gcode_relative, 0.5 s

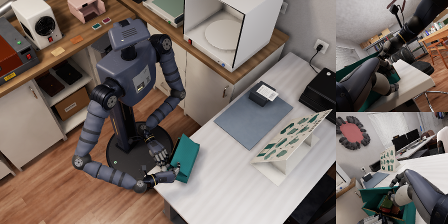R 468 -197 928, -17 92 -34, 94 25 21, 1, tips 14 38 120, 18 64 123, 6 44 71, -9 40 63, -21 40 57. L 383 -218 839, 63 -34 -69, -68 19 -71, 30, tips 15 -24 125, 21 -69 125, 4 -70 125, -12 -69 121, -26 -71 109. Base. Camera 869 -772 2418, -34 45 -82, 81 59 -1

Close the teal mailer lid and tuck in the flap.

T1 G91 G1 X-11.7 Y-2.8 Z-26.3 A3.1 B-15.4 C-0.7 S7.4
T1 M100 (thumb) -1.7 -24.5 10.3
T1 M100 (index) -3.7 23.3 9.8
T1 M100 (middle) 0.0 0.0 -3.9
T1 M100 (ring) -0.9 -0.1 -2.6
T1 M100 (little) -0.5 0.6 -2.4
T2 G91 G1 X0.0 Y0.0 Z0.0 A0.0 B0.0 C0.0 S29.9
T2 M100 (little) -0.6 -1.0 0.4
